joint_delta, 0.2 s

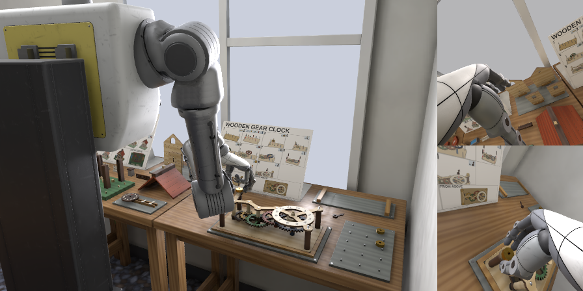R joints 13 3 -28 92 -29 -109 95, 540 -208 96, 0 0 -100, 29 -96 0, 29, tips 15 28 134, 26 73 135, 6 73 136, -11 43 71. L joints 80 66 -88 123 47 -66 88, 650 204 369, 0 0 -100, -100 0 0, 104, tips 9 10 133, 25 -112 135, 6 -113 135, -11 -113 131. Torso joints 911. Base. Camera -565 -525 607, 90 32 -29, 33 -94 -2

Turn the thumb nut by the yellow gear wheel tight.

R454605436611587636315499t500500500i500500500m500500500r500500500 L499500500499499500500500 B500500500
